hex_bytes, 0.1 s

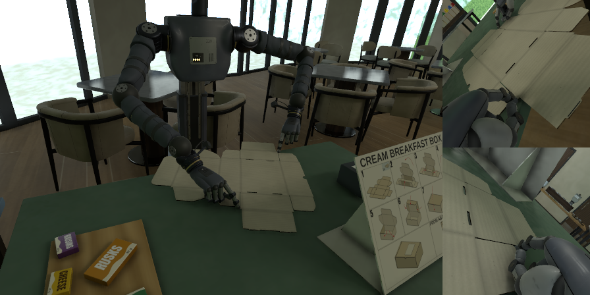R 13 541 694, 23 96 -18, 74 -29 -60, 0, tips 33 78 94, 27 109 122, 5 41 64, -10 37 59, -22 37 55. L 303 528 1106, -3 100 -8, 37 9 93, 0, tips 32 -78 94, 28 -109 122, 5 -40 64, -10 -37 59, -22 -37 54. Base. Camera 1311, 1 44 90, 100 -3 0

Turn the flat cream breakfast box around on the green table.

81F82E80B7EE8107D3FFF80080080080080080080080080080080080080080080089B80A80180081289EFFF800800800800800800800800800800800800800800800800800800
